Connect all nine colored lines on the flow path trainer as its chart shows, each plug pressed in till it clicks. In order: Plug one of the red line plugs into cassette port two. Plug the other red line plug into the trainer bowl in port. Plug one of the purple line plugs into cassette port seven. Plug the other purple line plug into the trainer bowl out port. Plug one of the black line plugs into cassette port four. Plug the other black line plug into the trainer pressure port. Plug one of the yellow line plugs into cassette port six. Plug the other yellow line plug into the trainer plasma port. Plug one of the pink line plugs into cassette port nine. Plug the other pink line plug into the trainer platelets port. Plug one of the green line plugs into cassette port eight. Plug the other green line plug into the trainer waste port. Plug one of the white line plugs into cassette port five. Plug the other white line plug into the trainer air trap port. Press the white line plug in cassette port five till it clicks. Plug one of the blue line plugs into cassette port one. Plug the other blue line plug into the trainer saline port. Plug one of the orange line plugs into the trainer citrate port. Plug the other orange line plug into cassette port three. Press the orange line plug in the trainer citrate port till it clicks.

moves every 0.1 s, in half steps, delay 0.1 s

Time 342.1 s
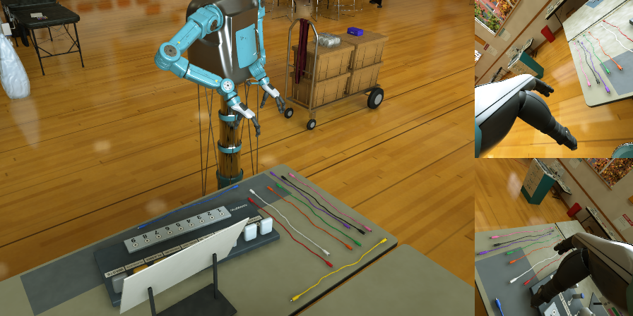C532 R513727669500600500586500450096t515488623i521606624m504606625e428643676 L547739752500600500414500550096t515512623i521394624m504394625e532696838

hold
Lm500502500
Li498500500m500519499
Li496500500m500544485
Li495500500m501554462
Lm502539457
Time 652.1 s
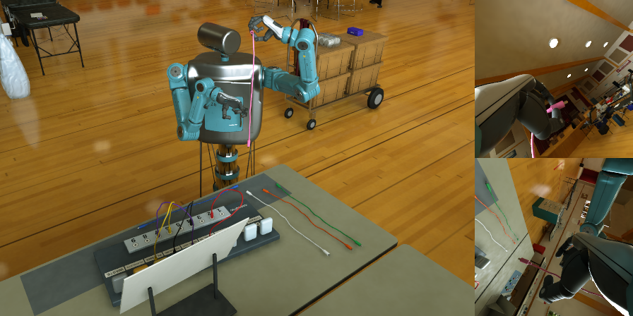C532 R501706656524543413597500526029t516517607i516577608m506544574e441746701 L513614661413544523543590489002t518466607i519444608m507455562e577678672

hold
hold
hold
hold
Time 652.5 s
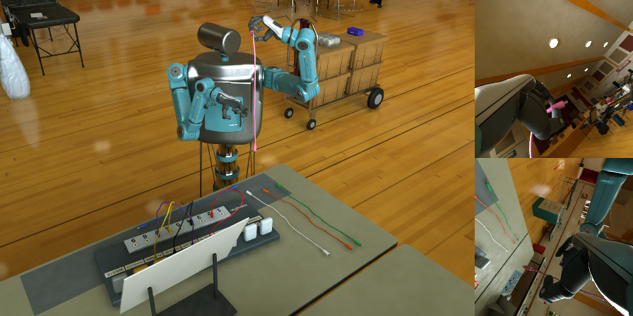C532 R501706656524543413597500526029t516517607i516577608m506544574e441746701 L513614661413544523543590489002t518466607i519444608m507455562e577678672

hold
hold
hold
hold
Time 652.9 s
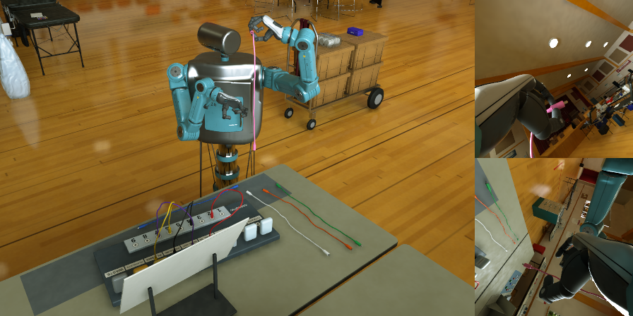C532 R501706656524543413597500526029t516517607i516577608m506544574e441746701 L513614661413544523543590489002t518466607i519444608m507455562e577678672

hold
hold
hold
hold
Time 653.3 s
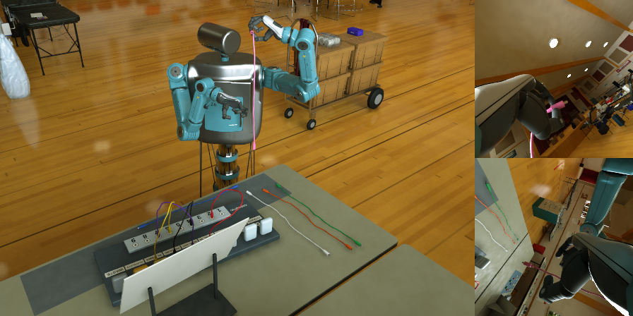C532 R501706656524543413597500526029t516517607i516577608m506544574e441746701 L513614661413544523543590489002t518466607i519444608m507455562e577678672

hold
Lt499494497i501506496m500500501
hold
hold
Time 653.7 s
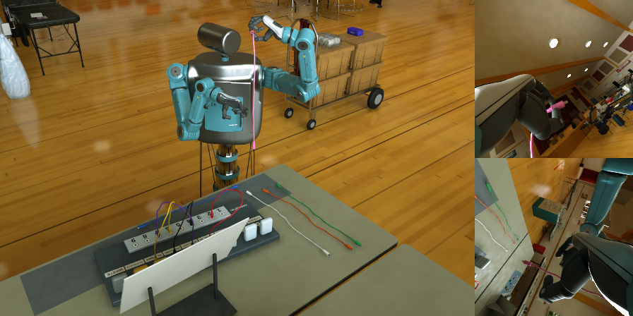C532 R501706656524543413597500526029t516517607i516577608m506544574e441746701 L513614661413544523543590489002t518466607i519444608m507455562e577678672

hold
hold
hold
hold
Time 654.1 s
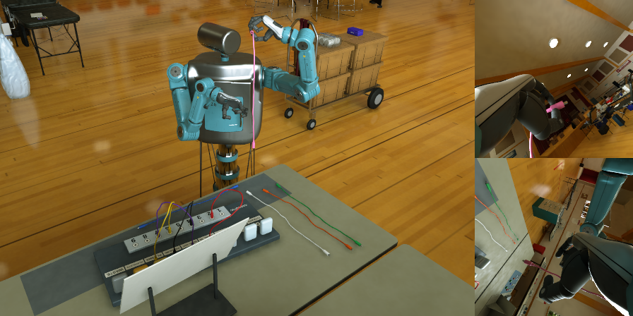C532 R501706656524543413597500526029t516517607i516577608m506544574e441746701 L513614661413544523543590489002t517466606i519444607m507455563e577678672

hold
hold
hold
hold
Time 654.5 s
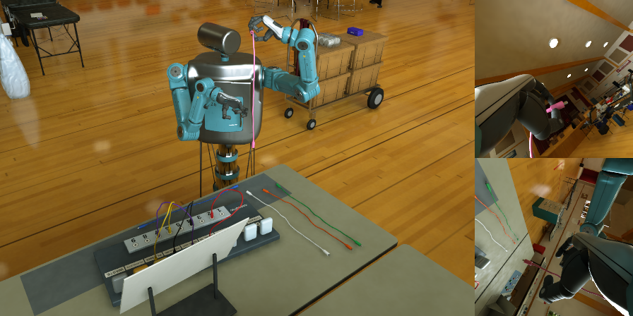C532 R501706656524543413597500526029t516517607i516577608m506544574e441746701 L513614661413544523543590489002t517466606i519444607m507455563e577678672

hold
hold
hold
hold
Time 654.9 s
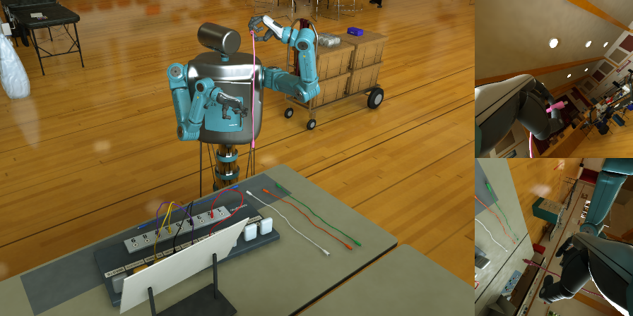C532 R501706656524543413597500526029t516517607i516577608m506544574e441746701 L513614661413544523543590489002t517466606i519444607m507455563e577678672

hold
hold
hold
hold
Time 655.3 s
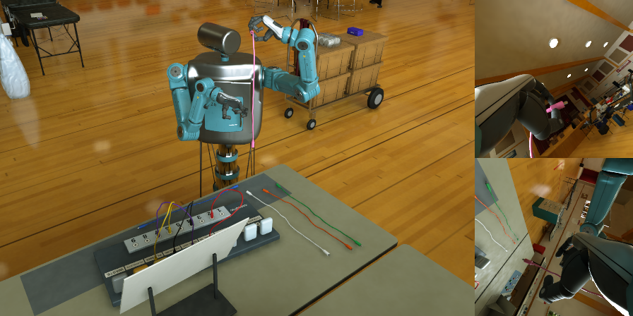C532 R501706656524543413597500526029t516517607i516577608m506544574e441746701 L513614661413544523543590489002t517466606i519444607m507455563e577678672

hold
hold
hold
hold
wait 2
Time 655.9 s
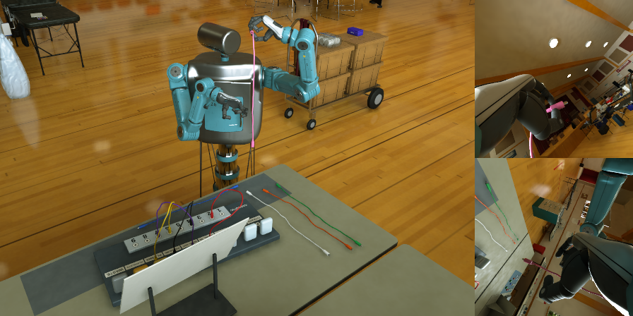C532 R501706656524543413597500526029t516517607i516577608m506544574e441746701 L513614661413544523543590489002t517466606i519444607m507455563e577678672

hold
hold
hold
hold
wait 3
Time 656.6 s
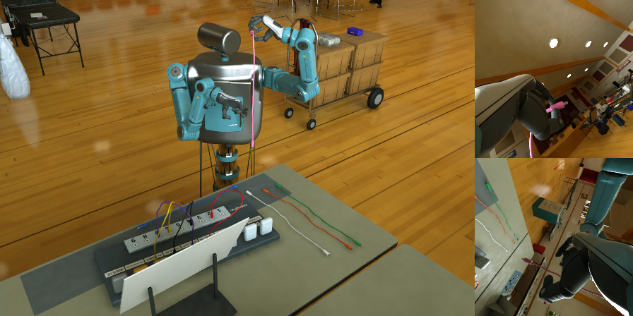C532 R501706656524543413597500526029t516517607i516577608m506544574e441746701 L513614661413544523543590489002t517466606i519444607m507455563e577678672

hold
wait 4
R506508496
R515516487e484502497 Lt501493497
R526530476e467498490
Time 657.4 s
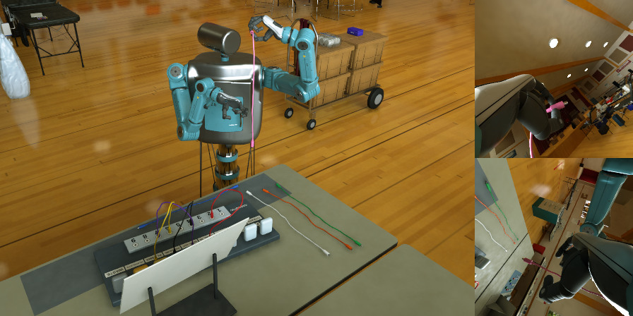C532 R501706656524543413597500526029t516517607i516577608m506544574e441746702 L513614661413544523543590489002t517466606i519444607m507455563e577678672

R536540465e457496485
R540546463e457492485
R540546463e463488484
R530536472e475488486
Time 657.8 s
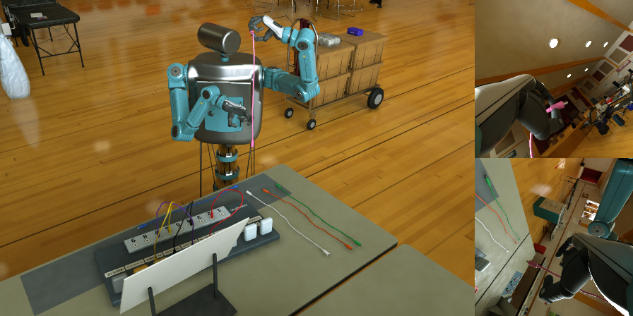C532 R507712650523543413597500526029t516517607i516577608m506544574e433745699 L513614661413544523543590489002t517466607i519444607m507455563e577678672

R519524483e485492491
R509512491e494496494
hold
hold
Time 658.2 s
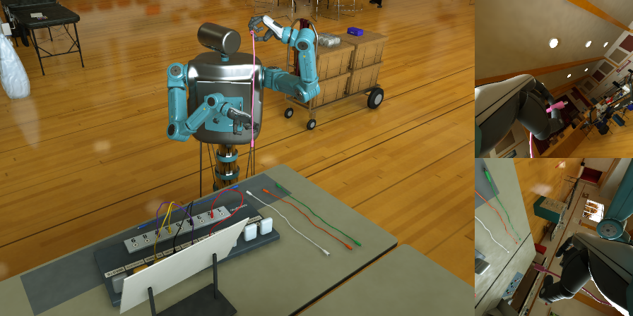C532 R513719645523543413597500526029t516517607i516577608m506544574e430744697 L513614661413544523543590489002t517466607i519444607m507455563e577678672

hold
hold
hold
hold
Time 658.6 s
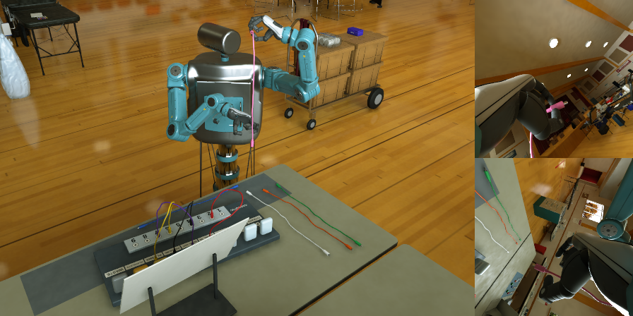C532 R513719645524543413597500526029t516517607i516577608m506544574e430744697 L513614661413544523543590489002t517466607i519444607m507455563e577678672

hold
hold
hold
hold
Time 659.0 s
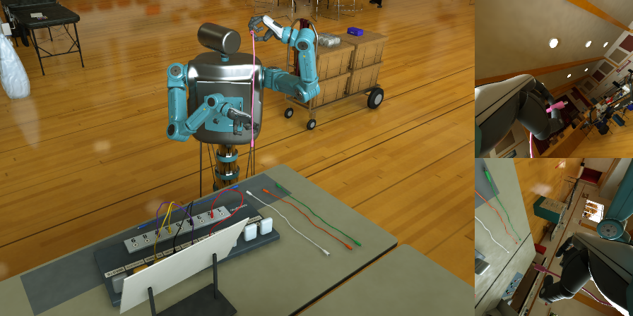C532 R513719645524543413597500526029t516517607i516577608m506544574e430744697 L513614661413544523543590489002t517466607i519444607m507455563e577678672

hold
hold
hold
hold
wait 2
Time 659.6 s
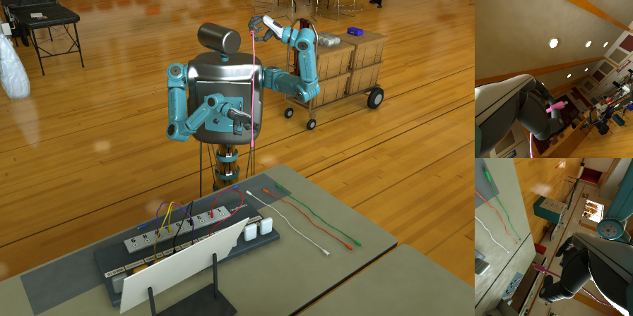C532 R513719645524543413597500526029t516517607i516577608m506544574e430744697 L513614661413544523543590489002t517466607i519444607m507455563e577678672

hold
hold
hold
hold
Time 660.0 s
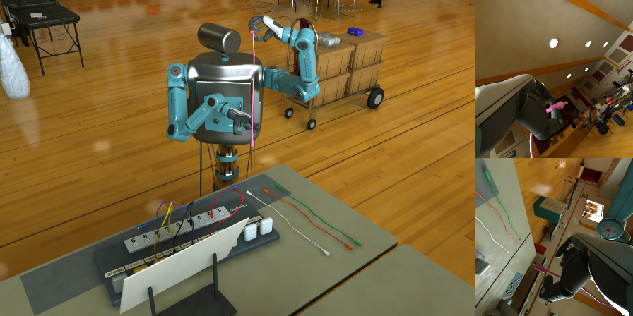C532 R513719645524543413597500526029t516517607i516577608m506544574e430744697 L513614661413544523543590489002t517466607i519444607m507455563e577678672

hold
hold
hold
hold
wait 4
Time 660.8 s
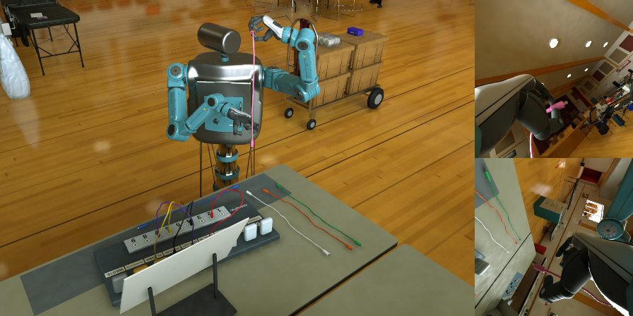C532 R513719645524543413597500526029t516517607i516577608m506544574e430744697 L513614661413544523543590489002t517466607i519444607m507455563e577678672

hold
hold
hold
hold
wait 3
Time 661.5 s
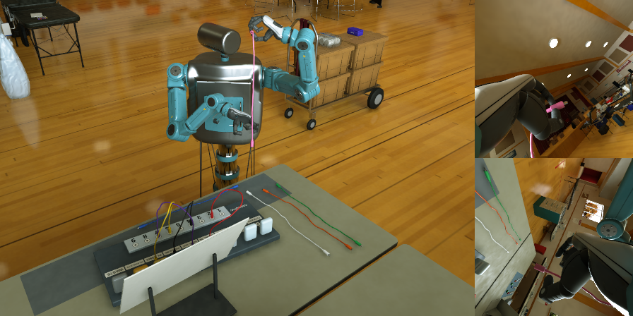C532 R513719645524543413597500526029t516517607i516577608m506544574e430744697 L513614661413544523543590489002t517466607i519444607m507455563e577678672

R503508490e487492493
R506518476e477484486
R510522463e475476480
R511522457e480474477
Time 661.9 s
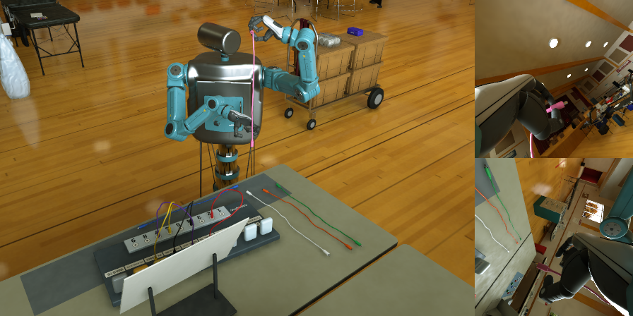C532 R514722642524543413597500526029t516517607i516577608m506544574e427742695 L513614661413544523543590489002t517466607i519444607m507455563e577678672

R511516455e493478480
R509510459t500502500i500497500
R510504467i500498499 Lt502493497i501506498
R506502478t501504499i501496499m500500498
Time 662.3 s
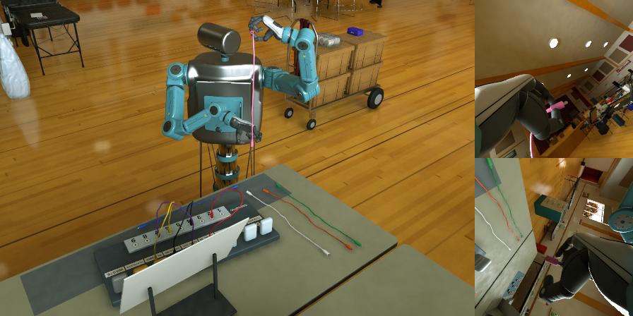C532 R516725633524543413597500526027t516518607i516576608m506544574e426738691 L513614661413544523543590489002t517466607i519444607m507455563e577678672

R503500488t501501500i500499500m500500501
Rt500502500i500498500m499500500
Ri500500501m500500501
Ri500498500
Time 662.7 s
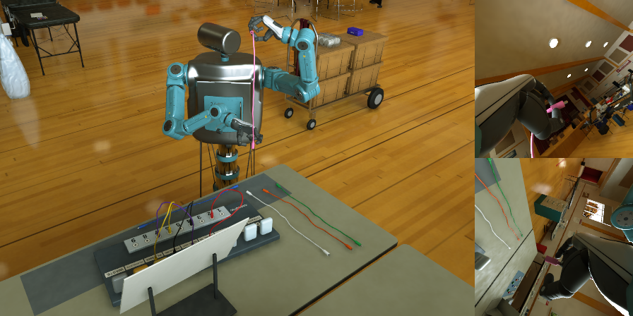C532 R517725631524543413597500526024t516520607i516573607m506544574e426736690 L513614661413544523543590489002t518466607i519444608m507455563e577678672

hold
Rt501503500i500495500
Rt501504500
Rt501504500i501495500
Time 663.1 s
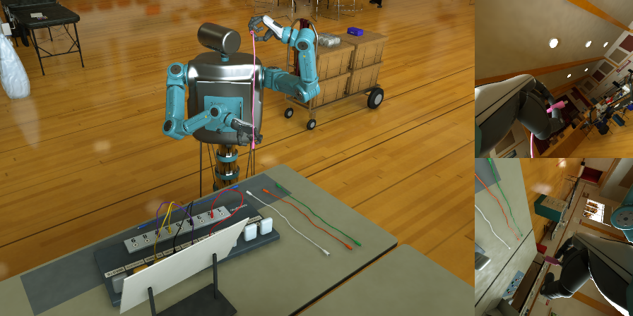C532 R517725631524543413597500526021t516522607i517571607m506544574e426736690 L513614661413544523543590489002t518466607i519444608m507455563e577678672

Rt501503500i501495500
Ri501495500
Rt500502500i500495500
Rt500503500i500495500
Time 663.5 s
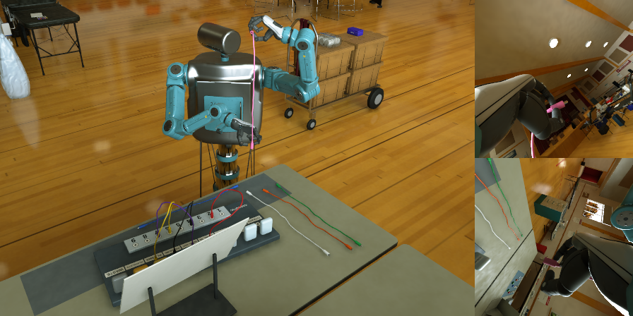C532 R517725631524543413597500526013t517526607i518565608m506544574e426736690 L513614661413544523543590489002t518466607i519444608m507455563e577678672

Rt500504500i500495500
Rt501504500i501495500
Rt501504500i501495500
Rt500504500i500495500
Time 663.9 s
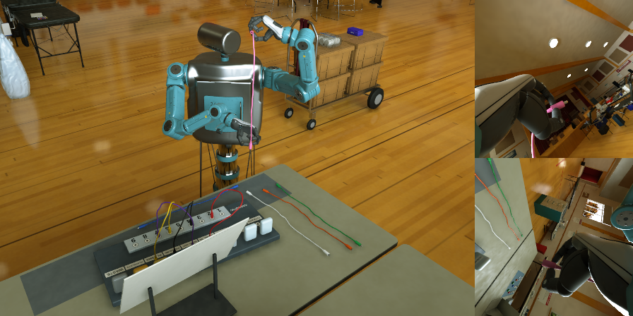C532 R517725631524543413597500526005t518531607i519558608m507544574e426736690 L513614661413544523543590489002t518466607i519444608m507455563e577678672

Rt500501500i500499500
Rt500501498i500498498
Rt500503497i501496497m500500497 Li501506496
Rt500505497i501495497
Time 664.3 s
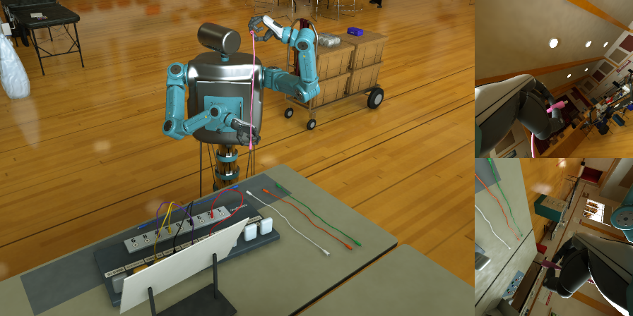C532 R517725631524543413597500526004t518532607i518557608m507544574e426736690 L513614661413544523543590489002t518466607i519444608m507455563e577678672

Rt500505498i501494498m500500497
Rt500505498m500500497
Ri501494497m500500497
Rm500500497
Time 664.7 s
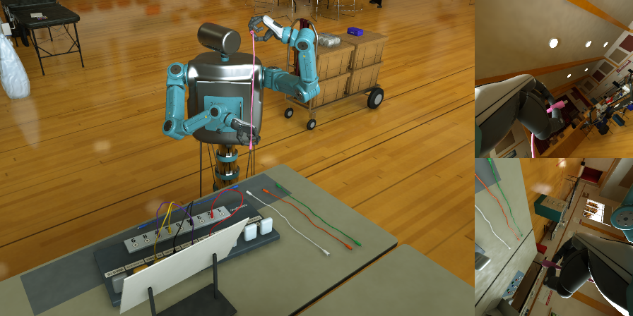C532 R517725631524543413597500526001t518534606i519556608m507544569e426736690 L513614661413544523543590489002t519466607i519444608m507455563e577678672

Rm500500497
hold
Rm500500497
hold
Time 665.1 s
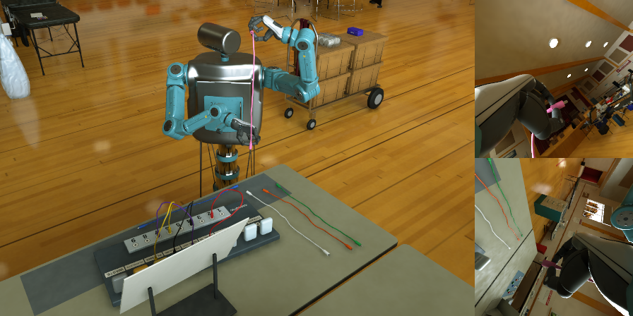C532 R517725631524543413597500526001t518534606i519556608m507544566e426736690 L513614661413544523543590489002t519466607i519444608m507455563e577678672

B500498501
Rm500501498 B501493504
B502487509
B504482513
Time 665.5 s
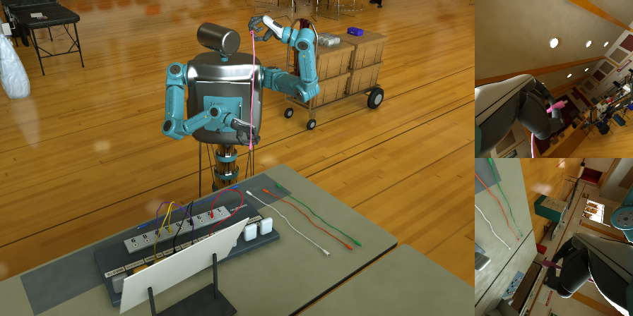C532 R517725631524543413596500527002t518534606i519556608m507545563e426736690 L513614661413544522542590489002t519466607i519444608m507455563e576678673

B505476517
B506470521
B506465524
B507460527
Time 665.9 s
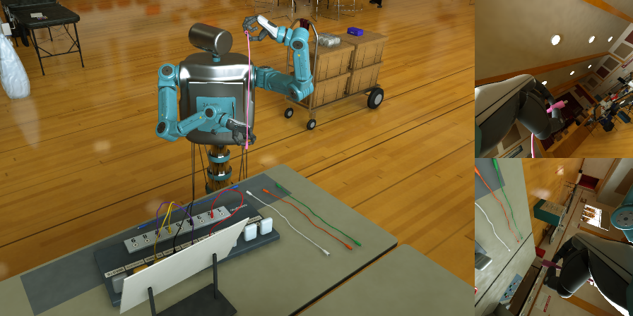C532 R512725631529543415595500532002t518534606i519556608m507545563e419736686 L506614661412544517543590491002t519466607i519444608m507455563e570678676

B508455531
B510451535
B511447537
B512443539
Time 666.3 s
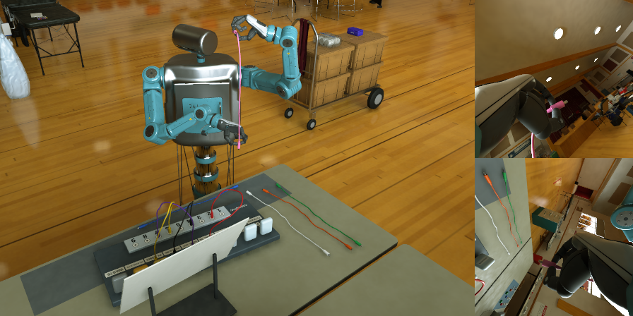C532 R504725632537543418591500541002t518534606i519556608m507545563e406736677 L495614661411544509544590496002t519466607i519444608m507455563e558678682

B512440542
B513437545
B514434546
B515432547
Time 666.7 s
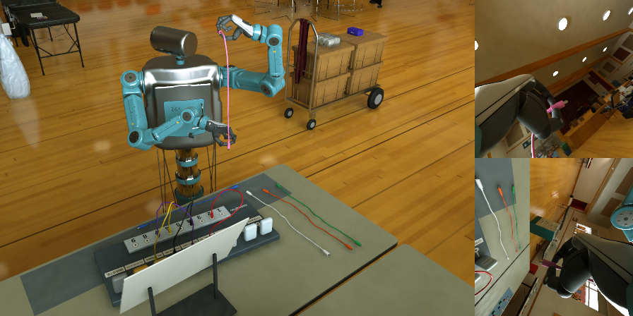C532 R493725631548543423585500553002t518534606i519556608m507545563e391736664 L480614659410544497544590501002t519466607i519444608m507455563e540678688

B515431549
B515430550
B515429550
B515428550
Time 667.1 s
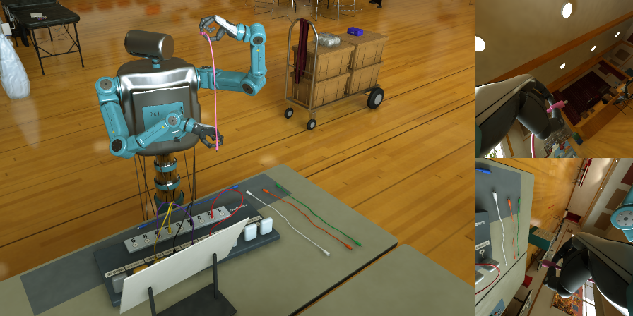C532 R480725629559543431576500565002t518534606i519556608m507545563e375736646 L464614654412544483543590508002t519466607i519444608m507455563e519678692

B515428550
B515429549
Lt500494497 B515431548
B514433547
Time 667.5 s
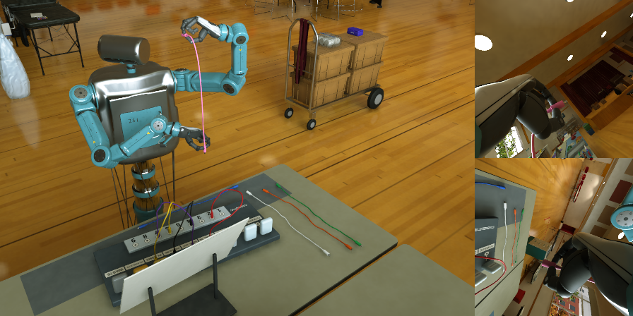C532 R468725624568543441565500576002t518534606i519556608m507545563e361736625 L448614647415544470542590514002t519466607i519444608m507455563e497678692

B513435546
B513437544
R500500500 B513440542
B512443540
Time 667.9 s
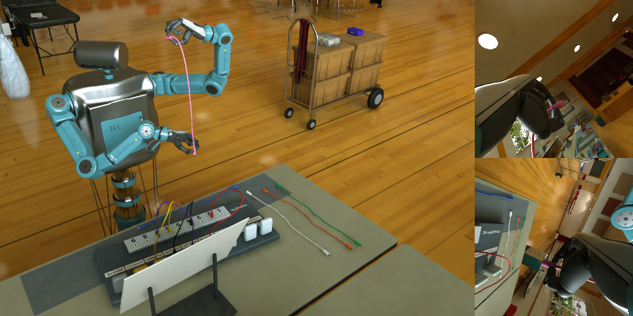C532 R458725619576543451554500584002t518534606i519556608m507545563e352736604 L435614638420544459539590520002t518466607i519444608m507455563e477678690

B510447537
B509452534
B508456531
B508461527
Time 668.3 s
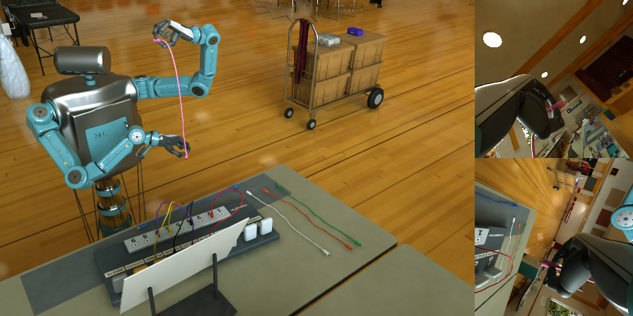C532 R450725613581543460545500590002t518534606i519556608m507545563e346736587 L425614630425544450537590524002t518466607i519444608m507455563e461678686

B507466523
B505471520
B504477517
B503483513
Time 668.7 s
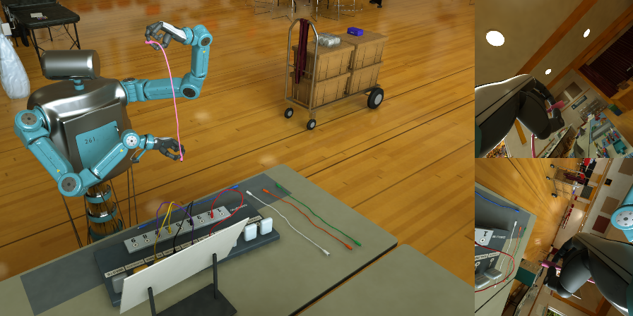C532 R446725609583543466538500592002t518534606i519556608m507545563e344736575 L420614624429544445535590527002t518466607i519444608m507455563e451678682

B502488508
hold
hold
hold
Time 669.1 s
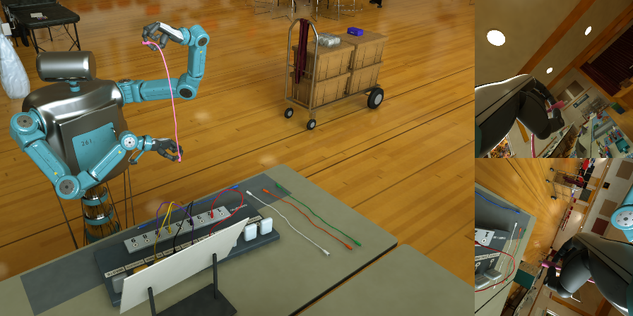C532 R445725608584543467536500593002t518534606i519556608m507545563e343736571 L418614622430544444535590528002t518466607i519444608m507455563e447678681

hold
hold
hold
hold
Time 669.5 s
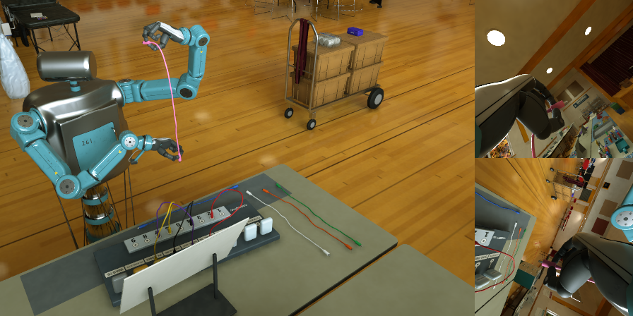C532 R445725608584543467536500593002t518534606i519556608m507545563e343736571 L418614623430544444535590527002t518466607i519444608m507455563e447678681

hold
hold
hold
hold
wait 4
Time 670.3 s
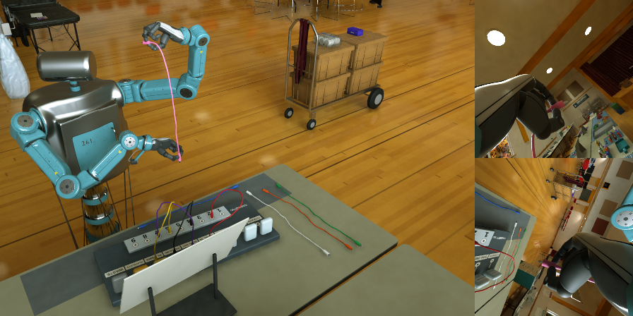C532 R445725608584543467536500593002t518534606i519556608m507545563e343736571 L418614623430544444534590527002t518466607i519444608m507455563e447678681

hold
hold
hold
hold
hold
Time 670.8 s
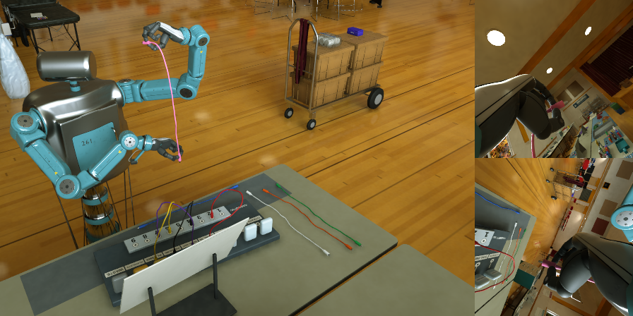C532 R445725608584543467536500593002t518534606i519556608m507545563e343736571 L418614623430544444534590527002t518466607i519444608m507455563e447678681

hold
hold
hold
hold
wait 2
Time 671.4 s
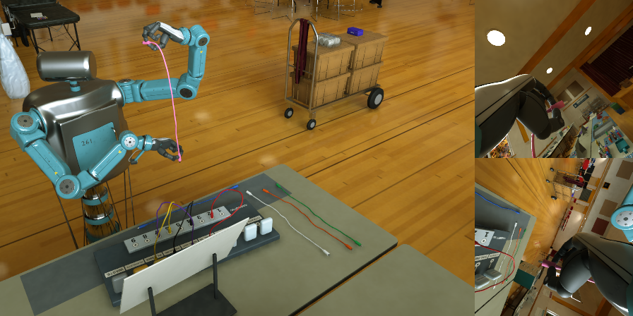C532 R445725608584543467536500593002t518534606i519556608m507545563e343736571 L418614623430544444534590527002t518466607i519444608m507455563e447678681

hold
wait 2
R493506492 L491506493500498500500
R483512485t501508495i502491495m500500501 L483514481500496500500
R468524470500502502500t502513492i503487492 L468528466500496500500
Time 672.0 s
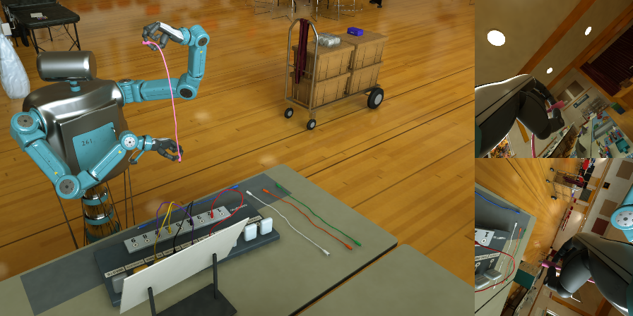C532 R445725608584543467536500593002t518534606i519556608m507545563e343737570 L418614623430544444534590528002t518466607i519444608m507455563e447679681

R455532457502504504500 L453542451500496500500
R444542446502506504500t501514492i503485492 L440552442500496500500
R438546440502506504500m500500499 L434554436500494500500e499538486
R436548438502504504500 L431554435500494500500e497532484
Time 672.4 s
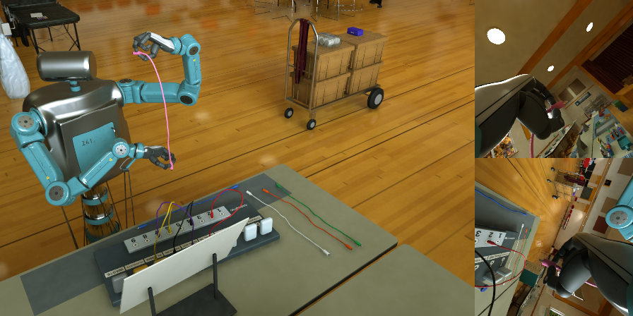C532 R437730601583545466538500592001t519534606i519556608m507545564e332741565 L411621615432544442534590529002t518466607i519444608m507455563e447686678

R434550438502504504500 L431554433500494500500t499493497i501507496e495528480
R434550436502506504500 L431552431500494500500t499492496i501508495
R431550435500506504500 L429552431500492500500t500491496
R433550434500506504500 L429550431498492500500t501490495i502510494
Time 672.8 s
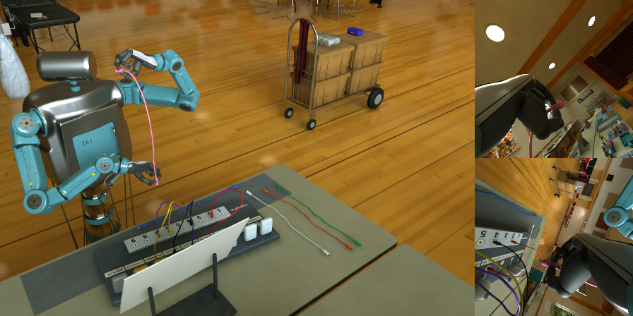C532 R422742586580548463542499591001t518534606i519555608m507545563e314745557 L394634598435544439532590531002t517466606i519444607m507455563e446692674

R434550436502506504500 L429550431498492500500t501489494i502511493
R434552436502506504500e409488482 L429550431500492500500t501487494i502512493e488494469
R434550436502504504500e411480484 L429550431500492500500t502486493i501513492e486484469
R434550436502504506500 L429548431500492500500i498512492e484478465
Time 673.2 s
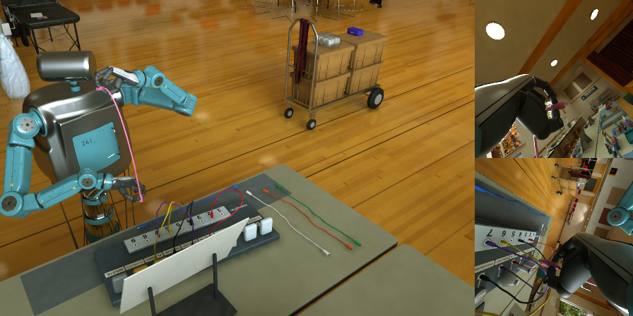C532 R409751574577550461545499589001t518534606i519555608m507545563e294743552 L381643585438544435530590532001t517466606i523445607m507455563e444693667

R433550434502506504500 L431550429500492500500e481470463
R434552436500506504500 L433550428500490500500e477466459
R435554436500504504500 L435552430500492500500e468494448
R444556440 L439554434500492500500e455540435
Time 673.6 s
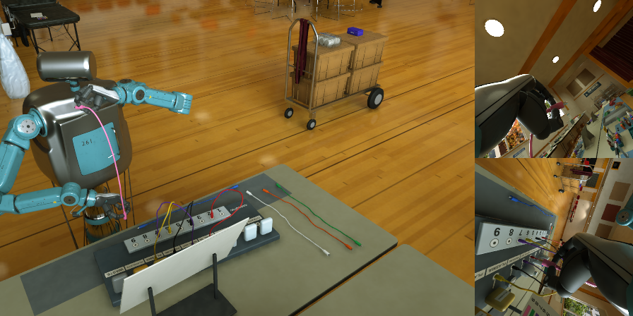C532 R395762560574553459549499587001t518534606i519555608m507545563e277736548 L367654570441544432529590533001t517466606i519444607m507455563e440688659

R454558443500502502500 L451558435500490500500e447570433
R474562448 L474560442500490500500e455572453
R493566456500502502500 L495566452500492500500e468562474
R516568467 L515568461500492500500t502490495i502509494m500500499
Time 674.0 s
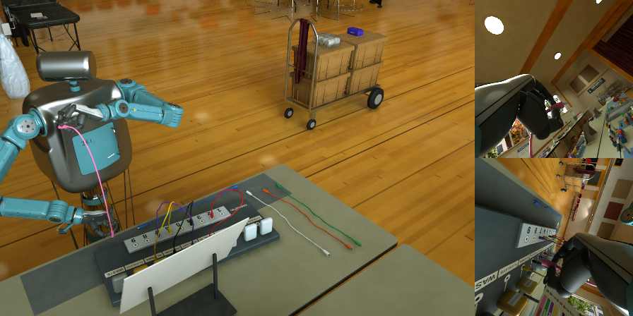C532 R384776546573554458550500587001t518534606i519555608m507545563e270728546 L355667555446544429526590535001t517466606i519444607m507455563e430699646

R530570474 L530568466500492498500t502494497i501506496
R540560473 L540558467500492498500
R546546473 L544546469500494500500
R552530470 L548532467500494500500
